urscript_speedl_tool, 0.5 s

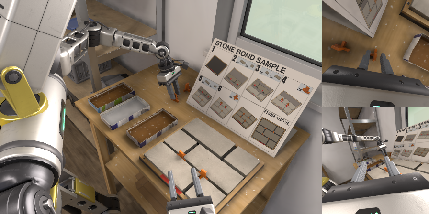R 58 583 385, -15 -17 98, 99 0 15, 52. L 64 689 867, 28 94 -20, -59 0 -81, 29. Base. Camera 726, 0 66 75, 100 0 0

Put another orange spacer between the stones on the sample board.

speedl(in_tool([0.000, 0.000, 0.000, 0.00, 0.00, 0.00]), a=5) # right
rq_move(134) # right
speedl(in_tool([0.005, 0.000, -0.012, 0.00, 0.00, 0.00]), a=5) # left
rq_move(254) # left
set_base([0.000, 0.000, 0.000])
